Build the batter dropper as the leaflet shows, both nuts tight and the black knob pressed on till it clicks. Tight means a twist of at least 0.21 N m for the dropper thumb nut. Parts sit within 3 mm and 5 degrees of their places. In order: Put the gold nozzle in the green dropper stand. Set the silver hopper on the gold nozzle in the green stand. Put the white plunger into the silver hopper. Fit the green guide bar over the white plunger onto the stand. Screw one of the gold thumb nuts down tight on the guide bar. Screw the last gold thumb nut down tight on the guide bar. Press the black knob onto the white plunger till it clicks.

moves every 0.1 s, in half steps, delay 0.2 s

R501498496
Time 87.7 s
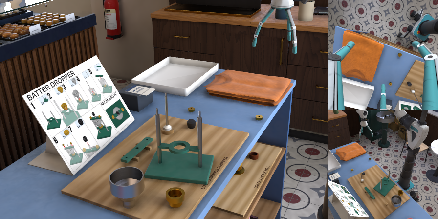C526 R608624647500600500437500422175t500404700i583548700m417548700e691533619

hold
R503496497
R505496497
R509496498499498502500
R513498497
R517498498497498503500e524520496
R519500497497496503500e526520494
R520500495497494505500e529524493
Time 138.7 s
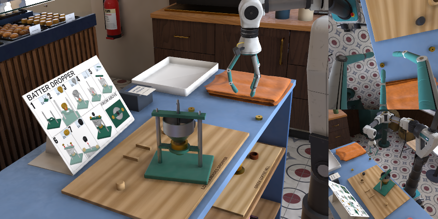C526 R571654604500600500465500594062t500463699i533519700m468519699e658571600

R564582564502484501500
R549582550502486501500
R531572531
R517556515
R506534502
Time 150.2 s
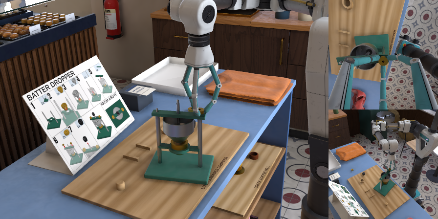C526 R520636530500600500551500414022t500483699i514509699m484508699e581565595

R501498498500614500500e506492502
R501500498500592500500
R501498498500556500500
R499498496500528500500
hold
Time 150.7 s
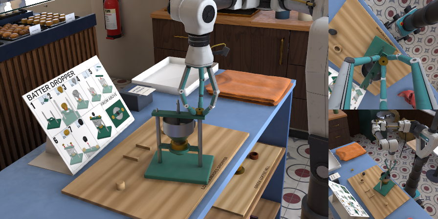C526 R520635530500600500475500403022t500484699i515509699m485509699e581564595

hold
hold
R501498498500498500500t500511497i484492494m515490494
R501498498500494500500t500504499i494497498m505497498
R501496498500488500500t500499500i501500500m499500500
R501496498500474500500t500499500i501500500m499501500
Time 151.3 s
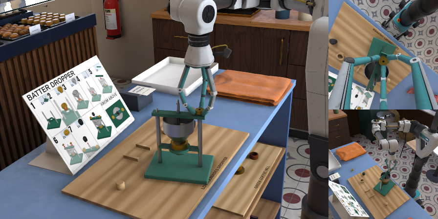C526 R520635530500600500463500407022t500483699i515509699m485509699e581563595

R501496496500438500500t500498500i501500500m499501500
R501494496502402501500t500498500i502500500m499501500
R501496496502376501500t500496500i503501500m497502500
R501496496502366501500t500497500
R501498496500364500500t500498500
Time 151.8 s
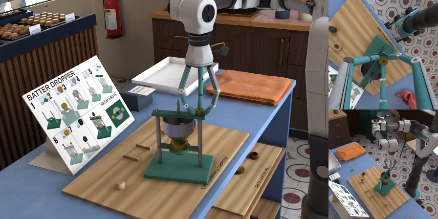C526 R520635530500600500494500400027t500481699i518510699m483510699e581564595

R501498496500364500500t500498500i501501500
R501498498500364500500m499500500e505500503
R501498498502362501500
R501498498502362501500
R501498496500362500500
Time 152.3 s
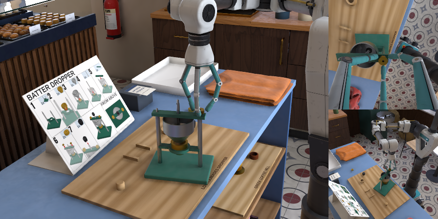C526 R521635530500600500580500440034t500476699i521512699m480512699e581565595

R499498496500362500500
R499498496500362500500
R499498496502362501500
R501498496500364500500
R501498496500364500500
